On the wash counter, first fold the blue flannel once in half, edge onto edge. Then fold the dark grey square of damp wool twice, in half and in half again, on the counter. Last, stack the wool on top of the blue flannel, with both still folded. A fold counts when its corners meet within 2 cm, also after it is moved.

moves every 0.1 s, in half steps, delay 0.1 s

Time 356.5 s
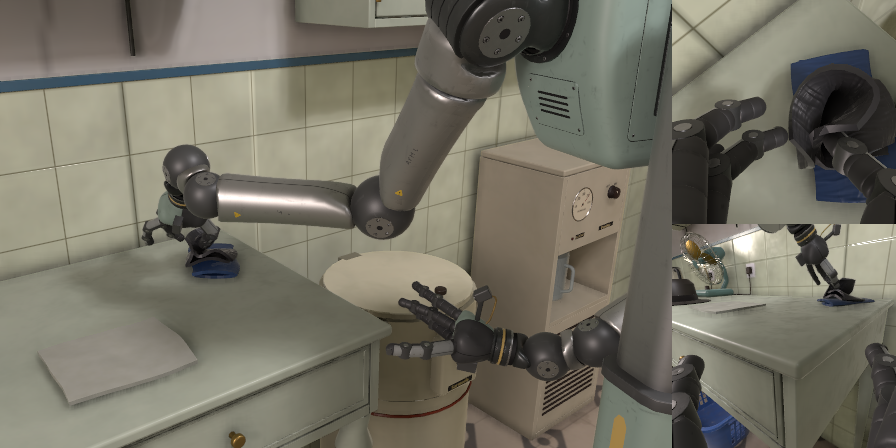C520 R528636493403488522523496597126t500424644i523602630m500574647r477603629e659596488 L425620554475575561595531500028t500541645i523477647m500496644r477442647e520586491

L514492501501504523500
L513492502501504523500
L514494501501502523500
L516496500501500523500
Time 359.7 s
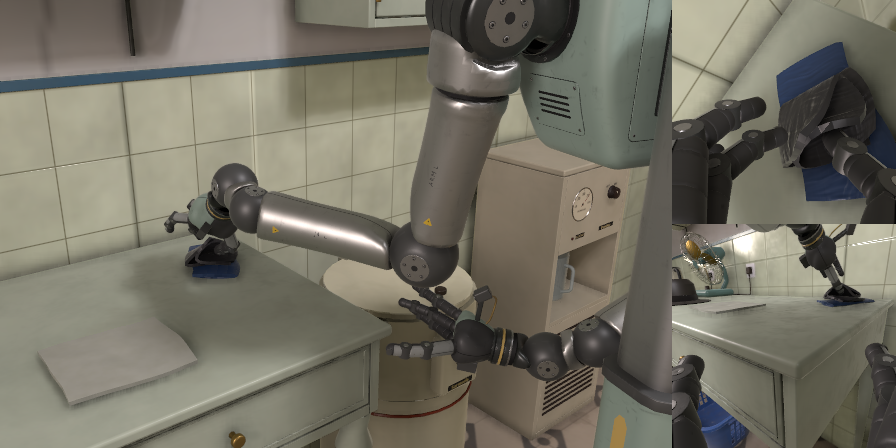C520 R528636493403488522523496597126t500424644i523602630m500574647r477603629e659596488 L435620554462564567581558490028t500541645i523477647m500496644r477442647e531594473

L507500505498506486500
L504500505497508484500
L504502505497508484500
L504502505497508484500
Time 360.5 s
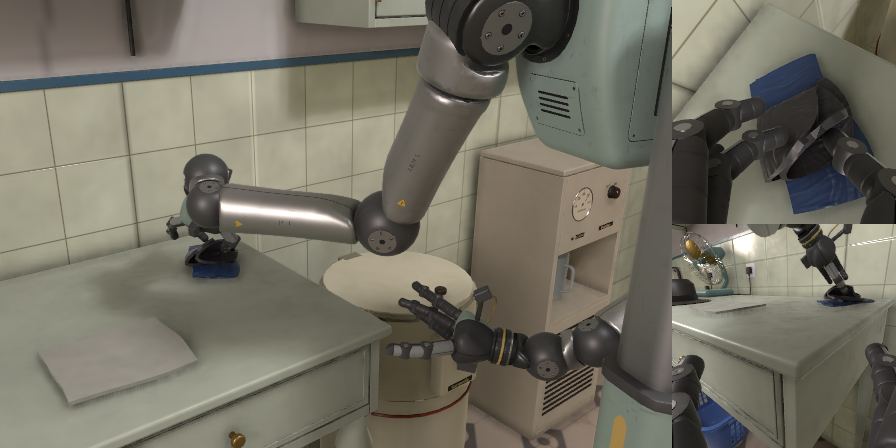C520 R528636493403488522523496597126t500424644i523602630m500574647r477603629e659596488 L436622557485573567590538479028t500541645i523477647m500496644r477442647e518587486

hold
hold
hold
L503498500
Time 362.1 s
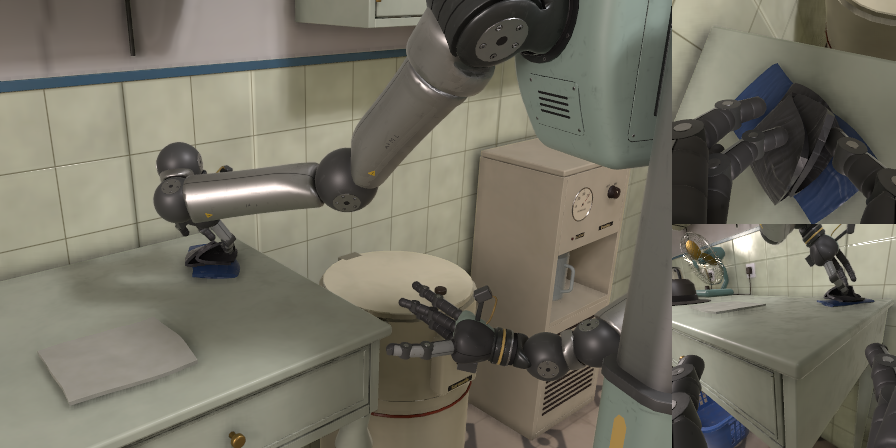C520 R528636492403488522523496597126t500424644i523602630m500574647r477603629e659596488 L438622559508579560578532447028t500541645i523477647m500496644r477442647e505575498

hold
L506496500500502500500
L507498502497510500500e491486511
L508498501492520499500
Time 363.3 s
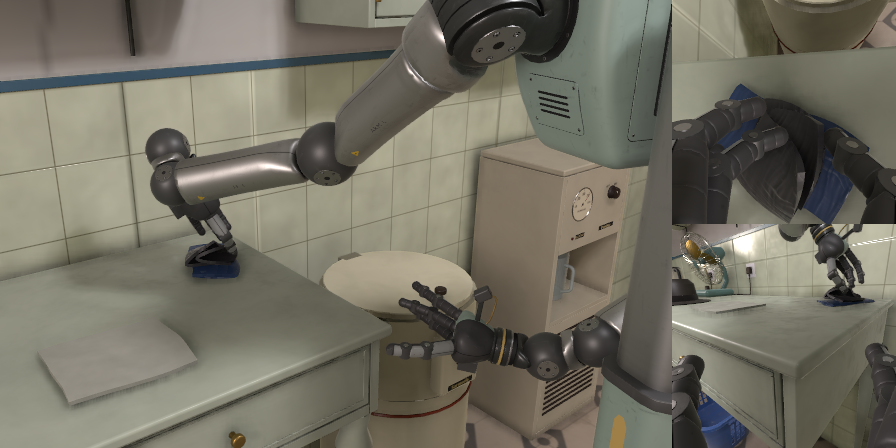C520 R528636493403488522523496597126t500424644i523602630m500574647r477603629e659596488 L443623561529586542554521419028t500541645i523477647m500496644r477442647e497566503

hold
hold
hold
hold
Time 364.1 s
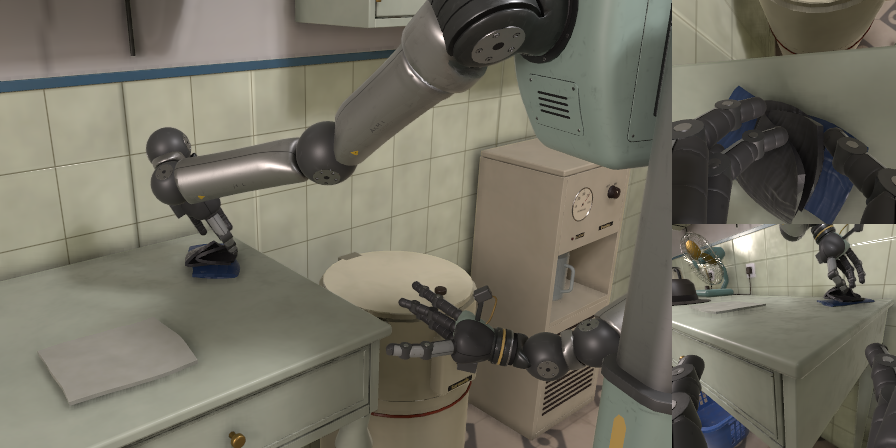C520 R528636493403488522523496597126t500424644i523602630m500574647r477603629e659596488 L443623561529586541554521418028t500541645i523477647m500496644r477442647e497566504

L503496495503502503500
L506496492505502503500e517506507
L508498491505500503500e523508512
L509498489505500503500e522508510
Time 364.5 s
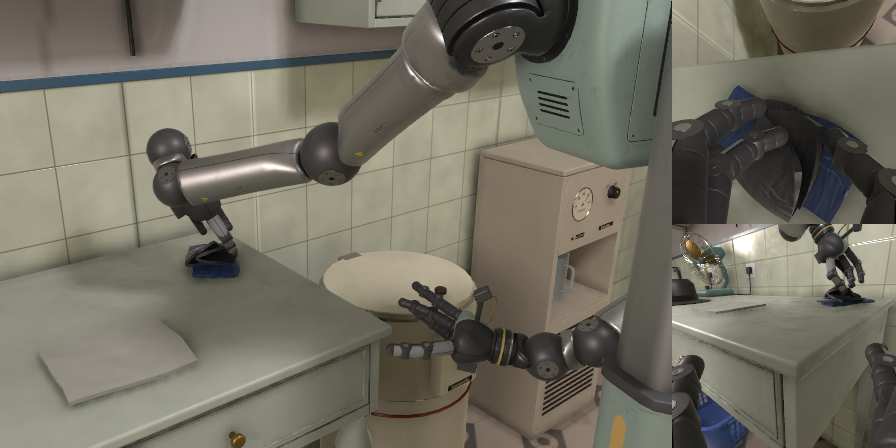C520 R528636493403488522523496597126t500424644i523602630m500574647r477603629e659596488 L444623560528586544553524419028t500541645i523477647m500496644r477442647e500567505

L508498488505500503500e519506507
L506496489507500505500e519506507
L505498488507500505500e517506507
L508498491505500503500e514504507
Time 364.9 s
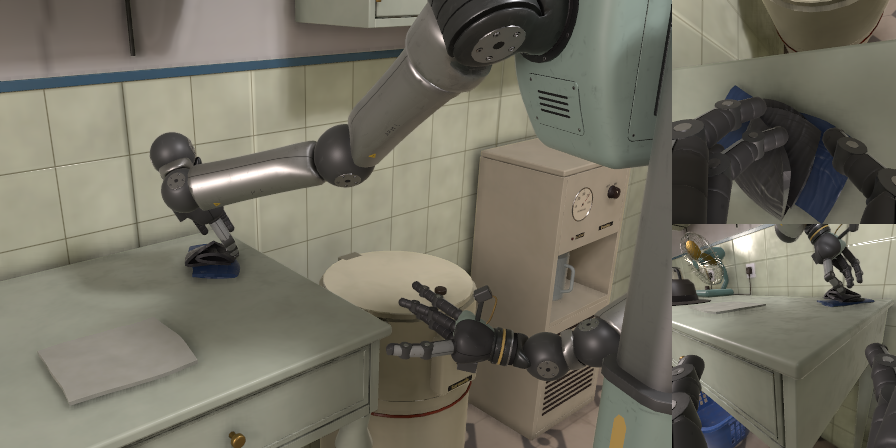C520 R528636493403488522523496597126t500424644i523602630m500574647r477603629e659596488 L444623558525584547552529420028t500541645i523477647m500496644r477442647e504568507

Le508502503
L505498496
L502498496
hold
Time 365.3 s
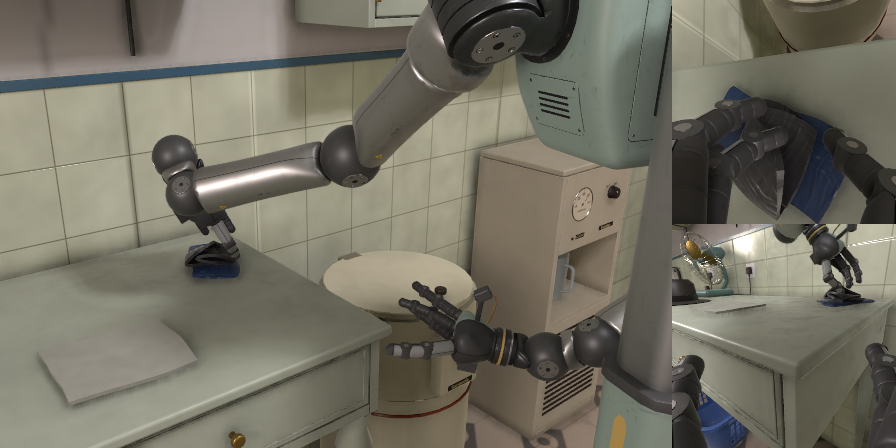C520 R528636493403488522523496597126t500424644i523602630m500574647r477603629e659596488 L445623557525584549552531420028t500541645i523477647m500496644r477442647e506568508

hold
hold
Lt500511499
hold
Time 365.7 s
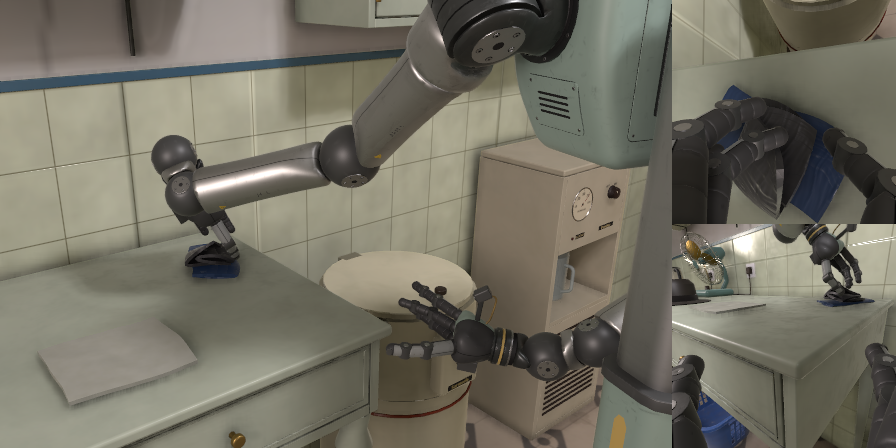C520 R528636493403488522523496597126t500424644i523602630m500574647r477603629e659596488 L445623557525584548552531420029t500543645i523477647m500496644r477442647e506568508

Lt500510499
Lt500507500
hold
Lt500504500
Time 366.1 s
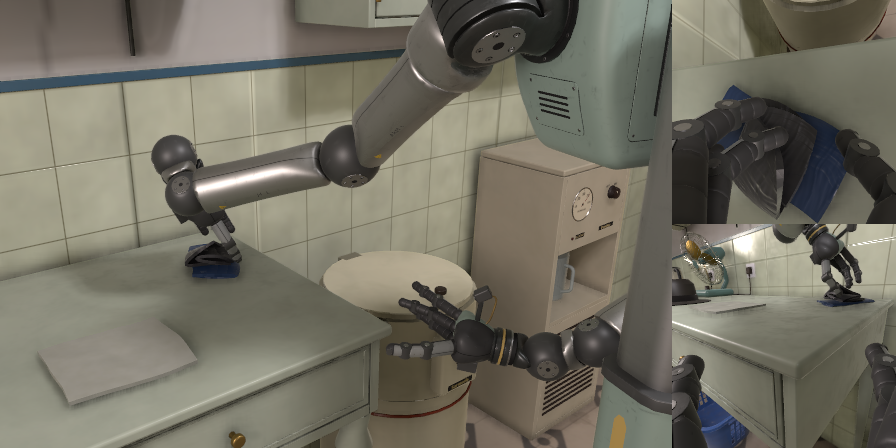C520 R528636493403488522523496597126t500424644i523602630m500574647r477603629e659596488 L445623557525584548552531420040t500553644i523477647m500496644r477442647e506568508

Lt500504500
hold
Lt500503500
Lt500503500
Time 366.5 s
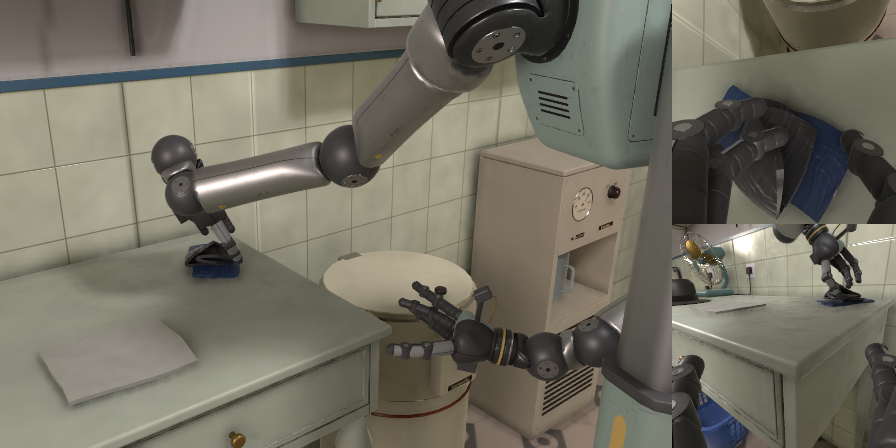C520 R528636493403488522523496597126t500424644i523602630m500574647r477603629e659596488 L445623557525584548552531420043t500557644i523477647m500496644r477442647e506568508

hold
Lt500503500
L503496500500498500500
L498494504499486498500t500503500
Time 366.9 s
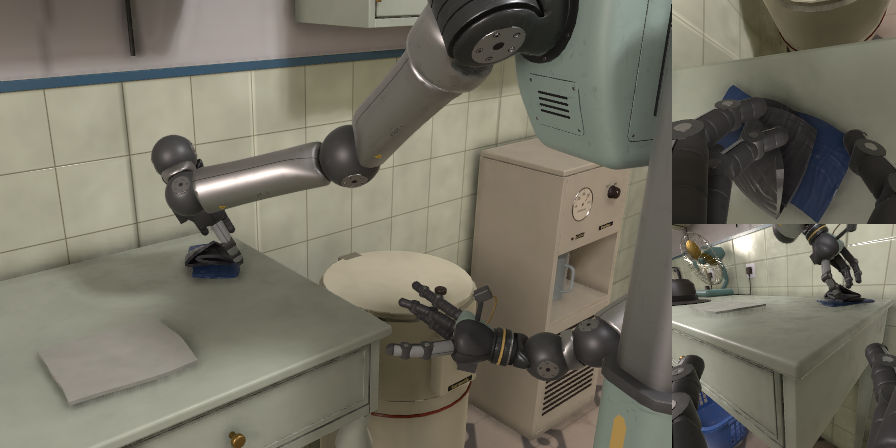C520 R528636493403488522523496597126t500424644i523602630m500574647r477603629e659596488 L445623557525584549552531420045t500559645i523477647m500496644r477442647e506568508

L494492508496474498500e523518496
L492490509496470498500t500502500e526522493
L494490508497468497500t500502500
L493492504497466497500t500502500
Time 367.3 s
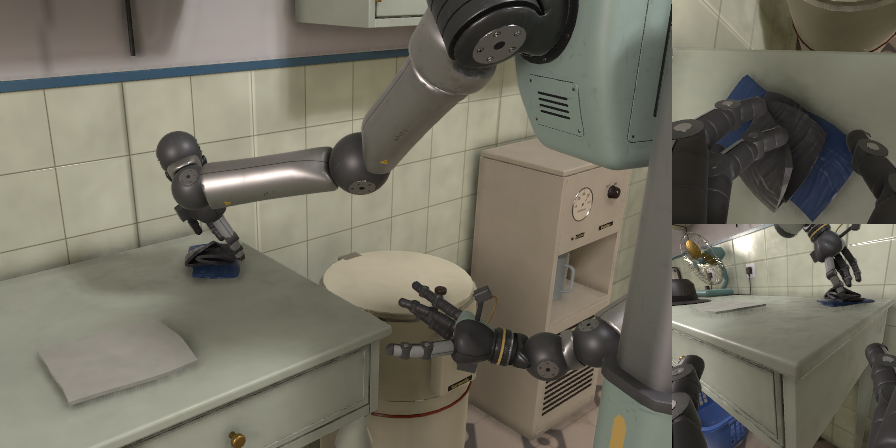C520 R528636493403488522523496597126t500424644i523602630m500574647r477603629e659596488 L442621559516585551569527433048t500562645i523477647m500496644r477442647e511572507

L493496501495466497500t500502500
L493496498496468498500t500503500
L495496497500468500500
L495498494500466500500t500503500
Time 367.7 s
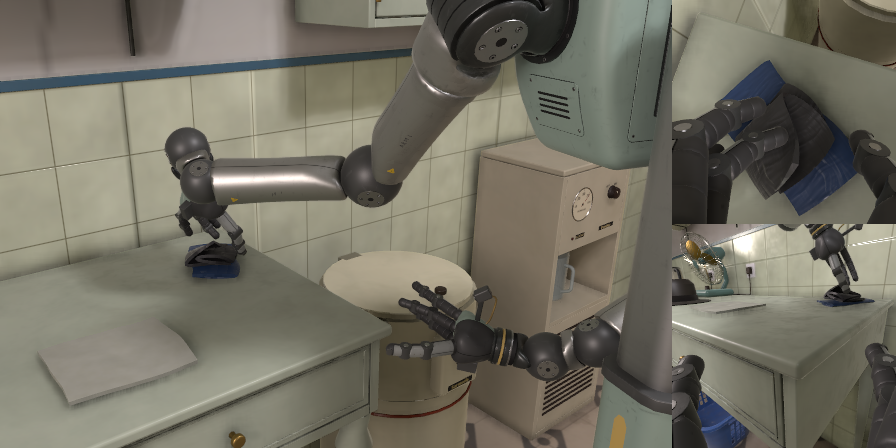C520 R528636493403488522523496597126t500424644i523602630m500574647r477603629e659596488 L440621559504586551584524452051t500564645i523477647m500496644r477442647e516577504

L495498494500466500500
L493498495500466500500
L493498495501466502500
L493498495501466502500
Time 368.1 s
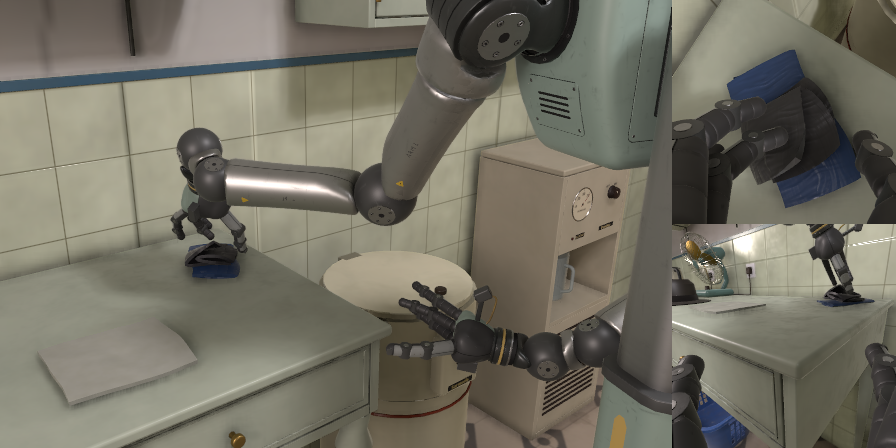C520 R528636493403488522523496597126t500424644i523602630m500574647r477603629e659596488 L438621558491586551594524475053t500566645i523477647m500496644r477442647e521583497

L495500494500468500500
L492498494500466500500
L492498494500470503500
L497498497500482503500
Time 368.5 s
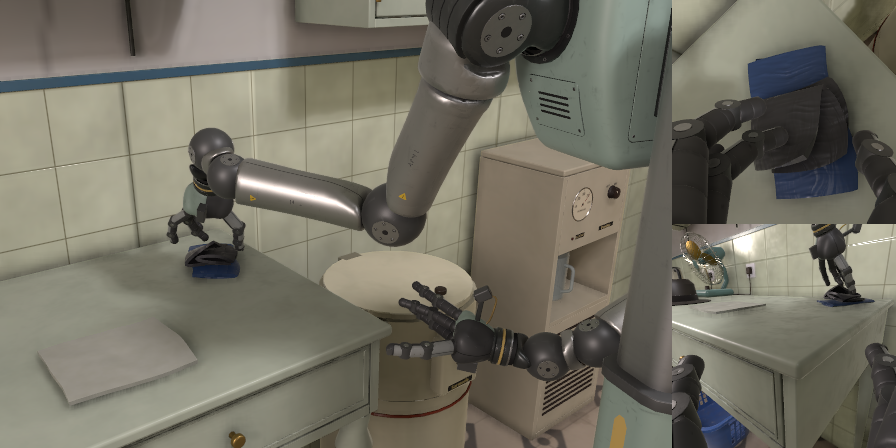C520 R528636493403488522523496597126t500424644i523602630m500574647r477603629e659596488 L435621557479586547597524499053t500567645i523477647m500496644r477442647e522588488

L502498499500494500500
hold
hold
L507498496502498496500
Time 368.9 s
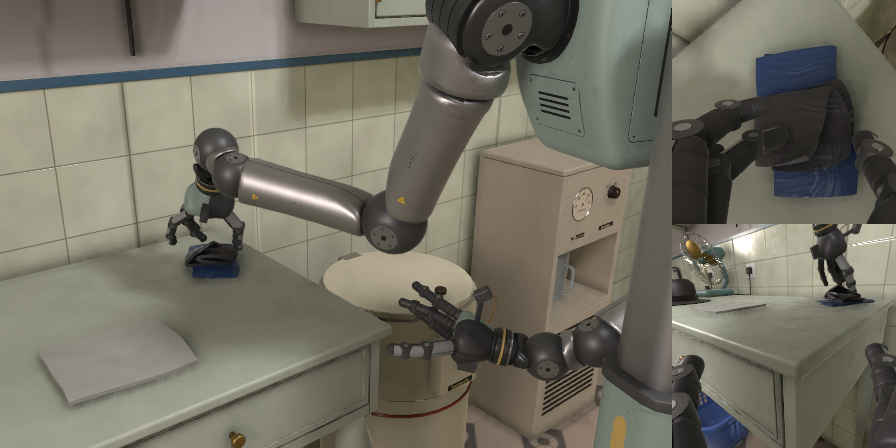C520 R528636493403488522523496597126t500424644i523602630m500574647r477603629e659596488 L435621557478586546597524501053t500567645i523477647m500496644r477442647e522588487

L510500494502496493500
L510500494501494492500
L510500496501494492500
L510502496501494489500
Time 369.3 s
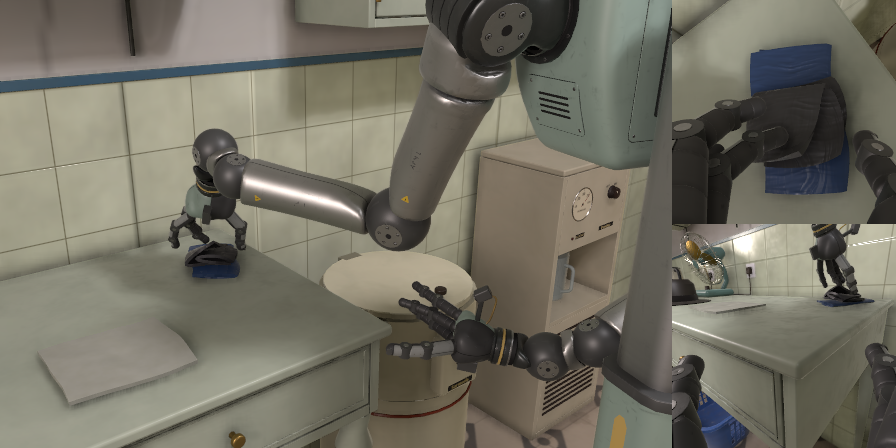C520 R528636493403488522523496597126t500424644i523602630m500574647r477603629e659596488 L437622556481587546598518505053t500567645i523477647m500496644r477442647e524588490

L510502496502494490500
L512502495501496492500
L512502495501498492500
L510500496501498492500
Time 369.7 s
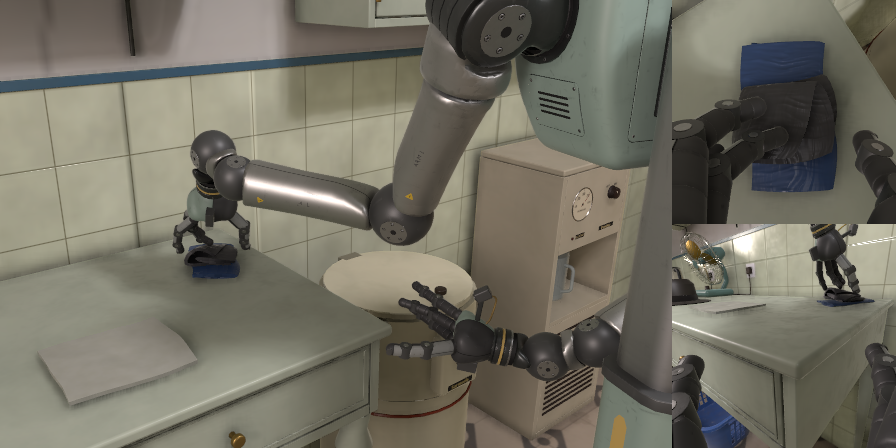C520 R528636493403488522523496597126t500424644i523602630m500574647r477603629e659596488 L439623556486587546599512508053t500567645i523477647m500496644r477442647e525587492

L510502496499496493500
hold
L504498499
hold
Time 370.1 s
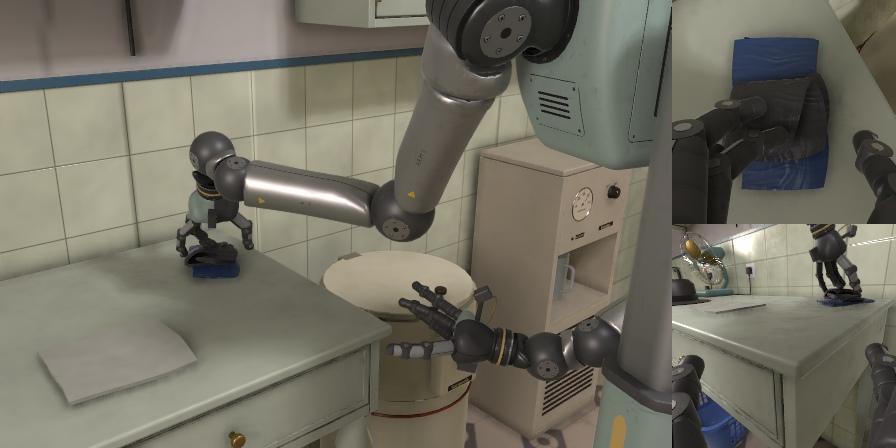C520 R528636493403488522523496597126t500424644i523602630m500574647r477603629e659596488 L440624555488588546599508510053t500567645i523477647m500496644r477442647e526586494

hold
L499490498500500497500
L495482497499500496500
L492480497498500494500
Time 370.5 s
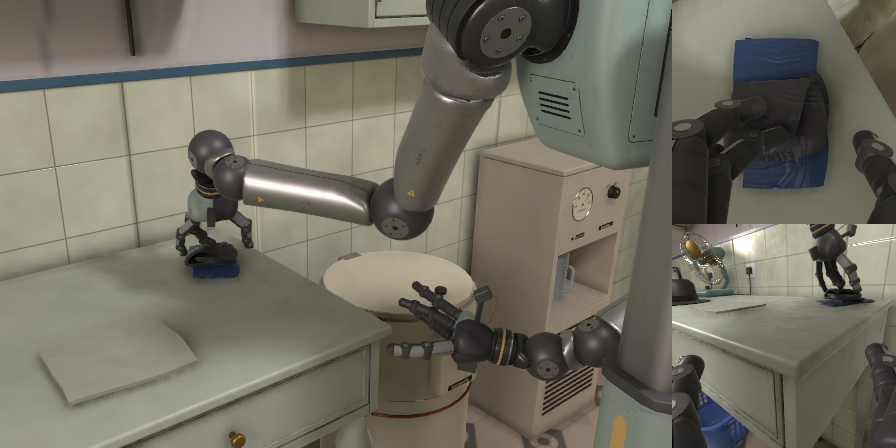C520 R528636493403488522523496597126t500424644i523602630m500574647r477603629e659596488 L440622555490588546599506511053t500567645i523477647m500496644r477442647e526586495

L490486495498500494500
L489490494499500496500
L489496494497500497500
L488496495497500497500
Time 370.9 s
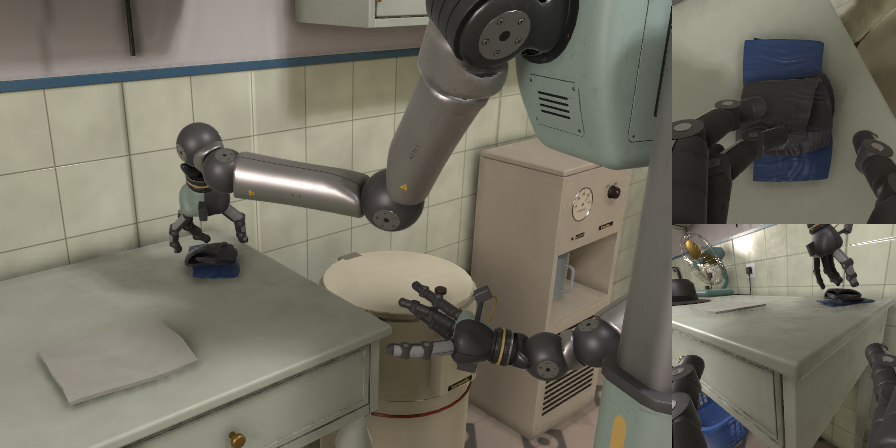C520 R528636493403488522523496597126t500424644i523602630m500574647r477603629e659596488 L437620554493589544599502510053t500567645i523477647m500496644r477442647e521583498

L486496493497500497500
L485498492497500497500
L485500492497500497500
L492498494
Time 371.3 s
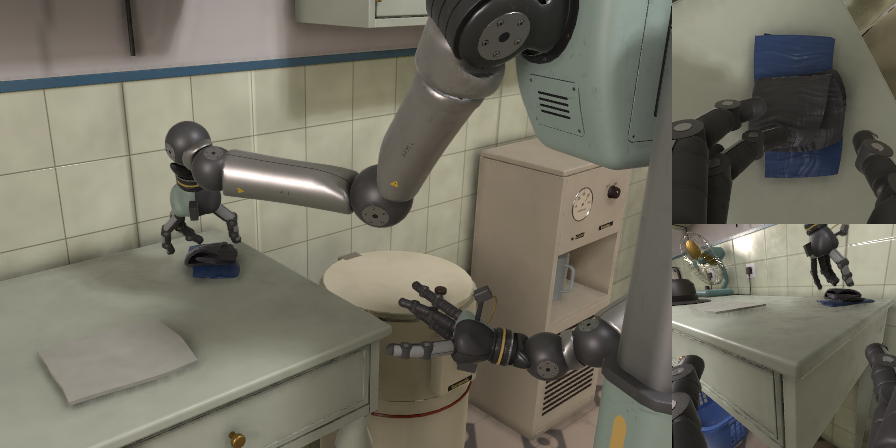C520 R528636493403488522523496597126t500424644i523602630m500574647r477603629e659596488 L433621553496590542599500510053t500567645i523477647m500496644r477442647e517581498

L499496496
hold
hold
L503500500
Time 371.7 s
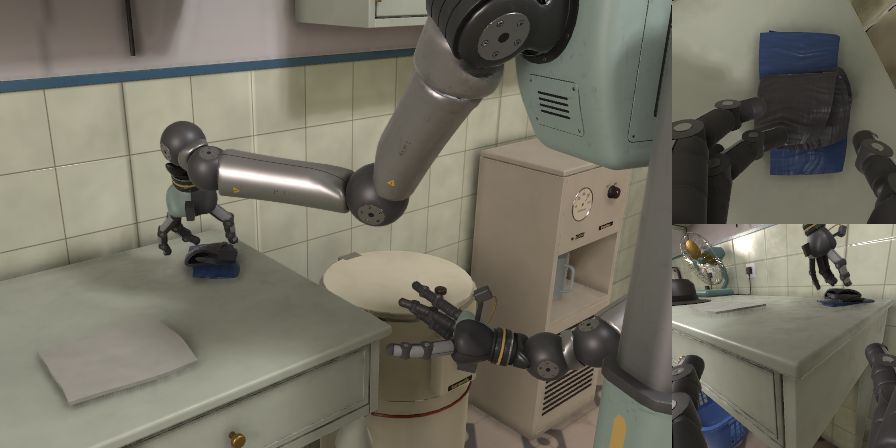C520 R528636493403488522523496597126t500424644i523602630m500574647r477603629e659596488 L433620552496590542599500510053t500567645i523477647m500496644r477442647e517581498

L504504502
L506506500
L506504500498500501500
L508504501
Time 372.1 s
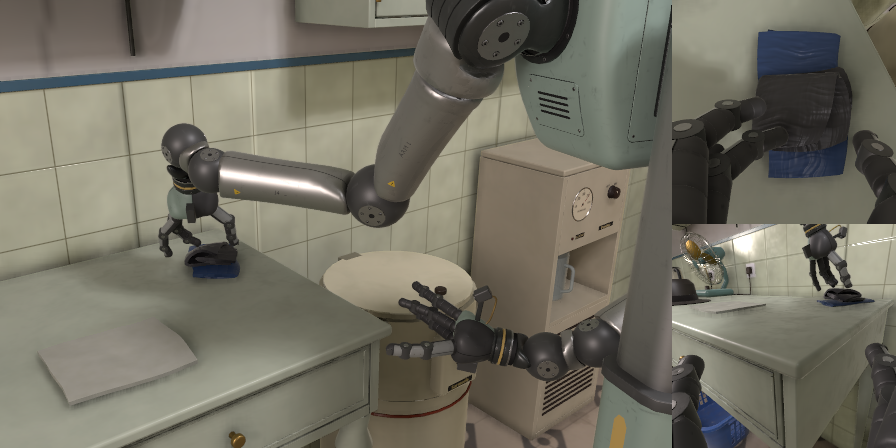C520 R528636493403488522523496597126t500424644i523602630m500574647r477603629e659596488 L433622553496591542599500510053t500567645i523477647m500496644r477442647e517581497

L508504501
L508504501
L508502501
L510502499
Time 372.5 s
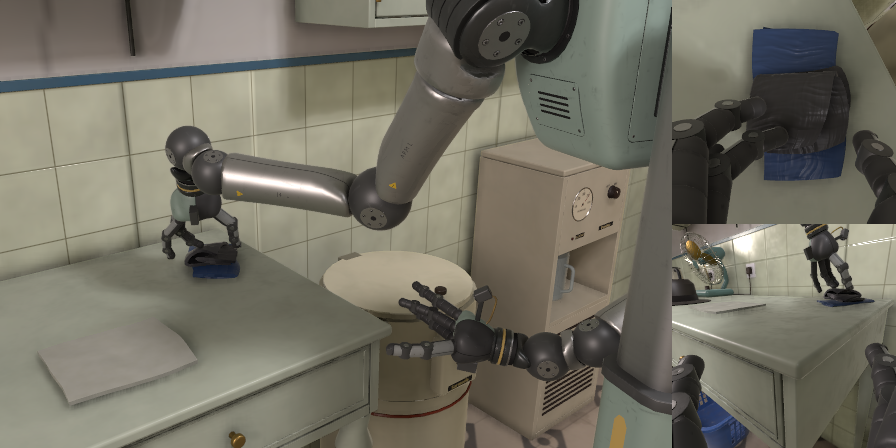C520 R528636493403488522523496597126t500424644i523602630m500574647r477603629e659596488 L434623553496591542599500510053t500567645i523477647m500496644r477442647e518582497

L510502499
L510500499
L508500501
hold
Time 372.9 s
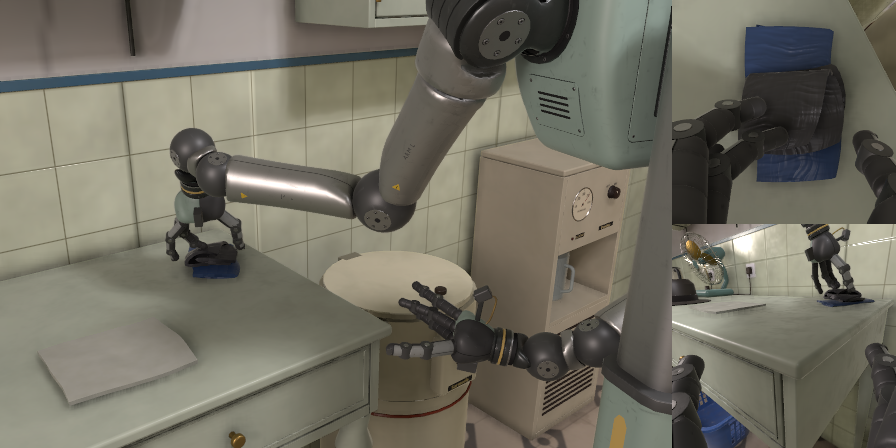C520 R528636493403488522523496597126t500424644i523602630m500574647r477603629e659596488 L436624553495591542599500510053t500567645i523477647m500496644r477442647e519583496

L504498499
hold
hold
L503498497
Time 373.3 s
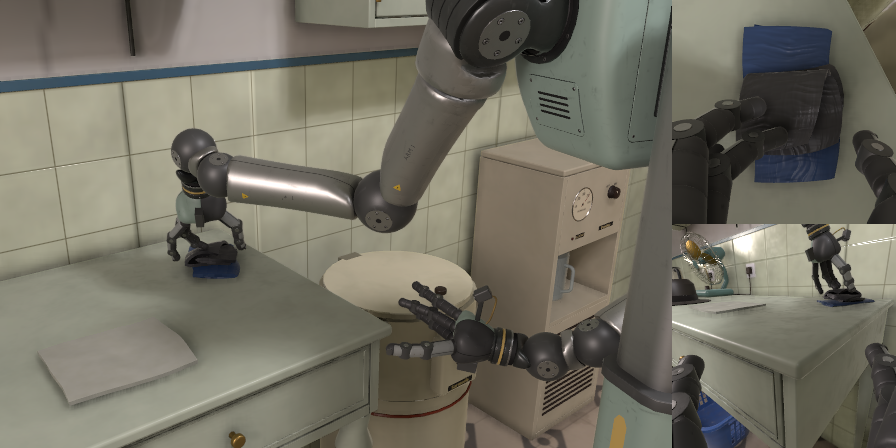C520 R528636493403488522523496597126t500424644i523602630m500574647r477603629e659596488 L436624553495591542599500510053t500567645i523477647m500496644r477442647e520583496

L506500498
L507502499
L507500499
L509500498500498500500
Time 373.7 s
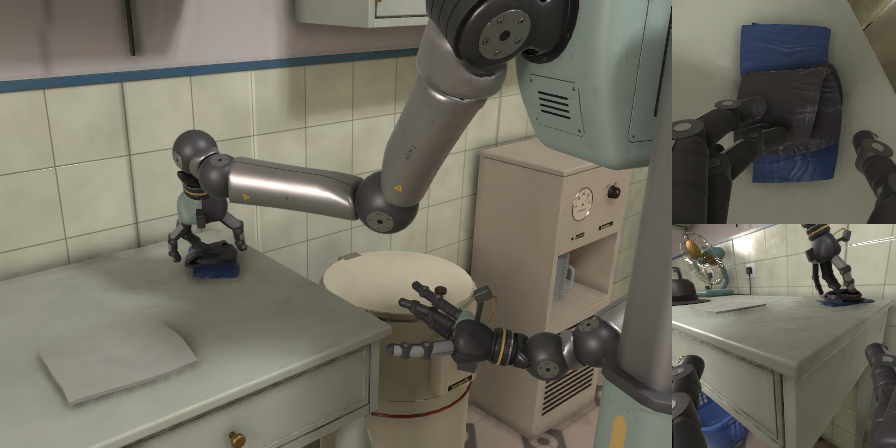C520 R528636493403488522523496597126t500424644i523602630m500574647r477603629e659596488 L437625553495591542599500510053t500567645i523477647m500496644r477442647e520583496

L509502498
L507502499
L506500498
L504498499
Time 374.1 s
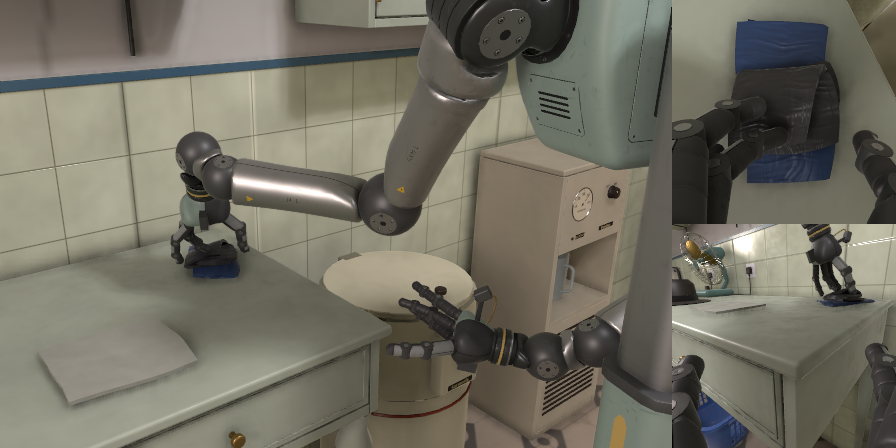C520 R528636493403488522523496597126t500424644i523602630m500574647r477603629e659596488 L438626553495591542599500511053t500567645i523477647m500496644r477442647e521584496

hold
hold
hold
hold
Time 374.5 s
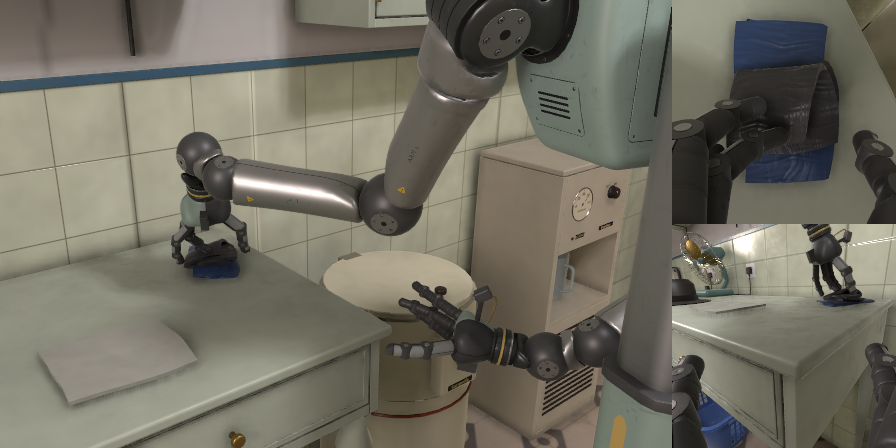C520 R528636493403488522523496597126t500424644i523602630m500574647r477603629e659596488 L438626553495591542599500511053t500567645i523477647m500496644r477442647e522584496

L503496500492500499500
L503496500480500499500
L501498502476500497500
L501498502476500497500
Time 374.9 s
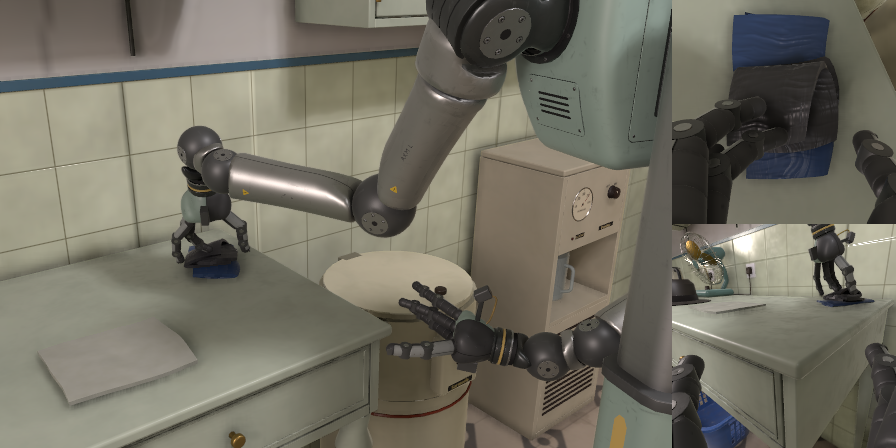C520 R528636493403488522523496597126t500424644i523602630m500574647r477603629e659596488 L438625554497595531599500511053t500567645i523477647m500496644r477442647e517584493

L501496502475500498500
L503496500475500498500
L503496500476502497500
L503496503476502497500
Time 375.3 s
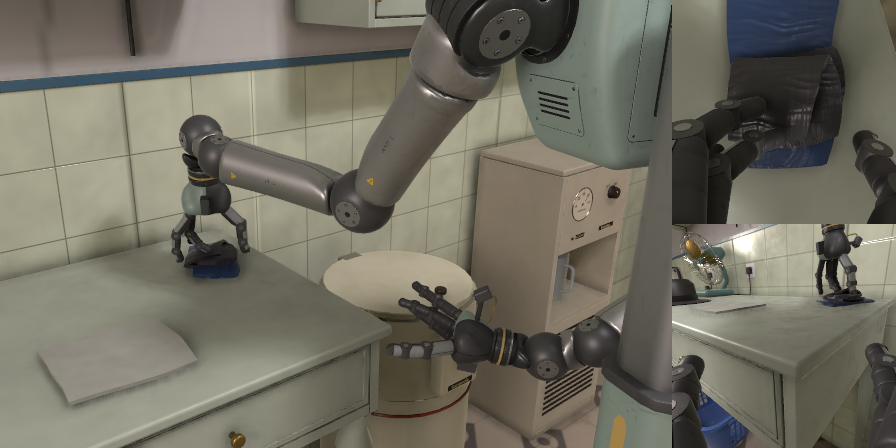C520 R528636493403488522523496597126t500424644i523602630m500574647r477603629e659596488 L438625554499599513599500511053t500567645i523477647m500496644r477442647e509581493

L503496503476500497500
L501496502477500498500
L502498499486500499500
hold
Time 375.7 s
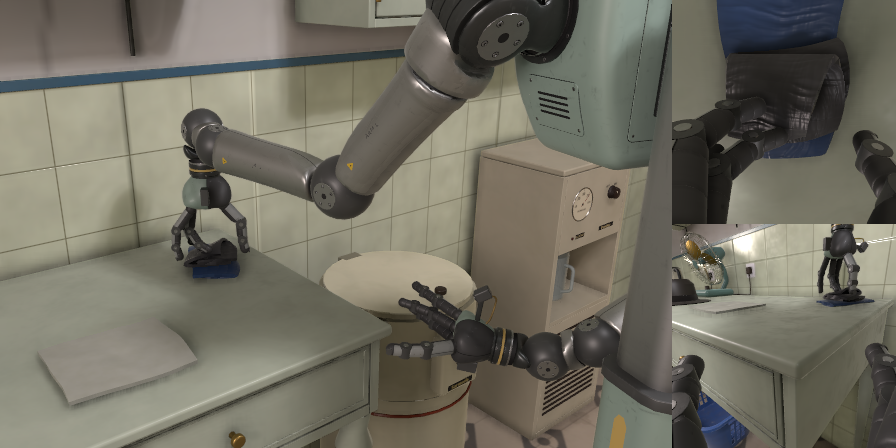C520 R528636493403488522523496597126t500424644i523602630m500574647r477603629e659596488 L438625554500600498599500510053t500567645i523477647m500496644r477442647e503577494

hold
hold
hold
hold
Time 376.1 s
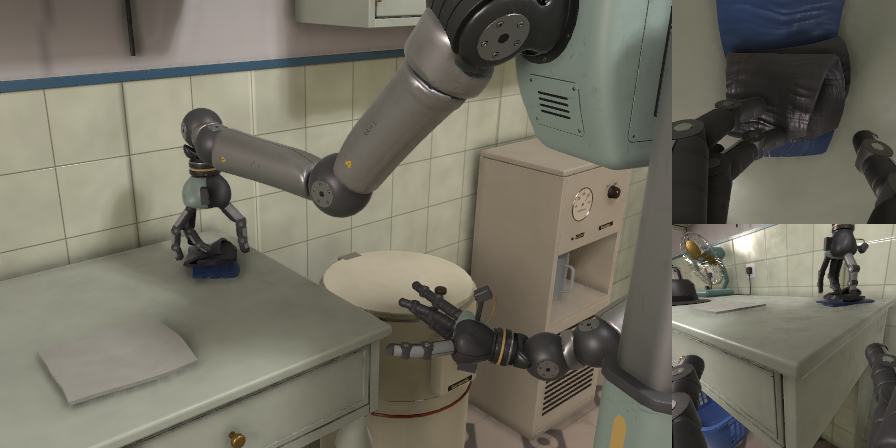C520 R528636492403488522523496597126t500424644i523602630m500574647r477603629e659596488 L438625554501600497599500510053t500567645i523477647m500496644r477442647e502576494

hold
L504498499515496503500
L505498496528492505500
L505498493535492507500
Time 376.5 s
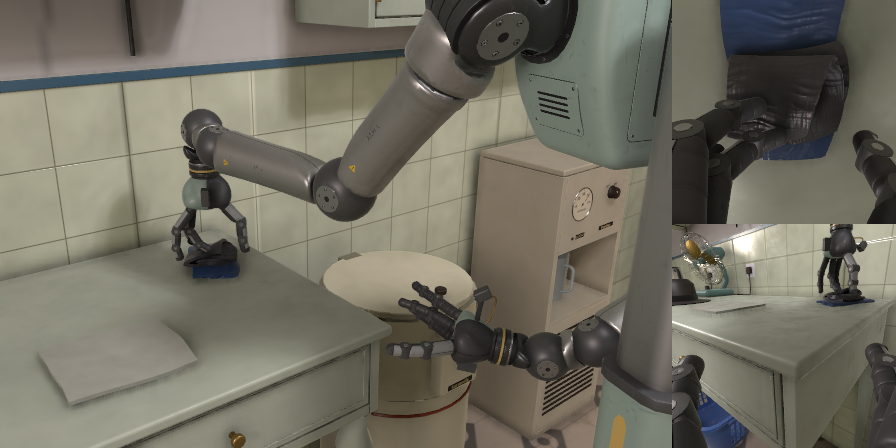C520 R528636493403488522523496597126t500424644i523602630m500574647r477603629e659596488 L438626554499600505599500513053t500567645i523477647m500496644r477442647e504577494

L505496496535492507500
L505500496535492507500
L503500497534490505500
L502500496528484505500
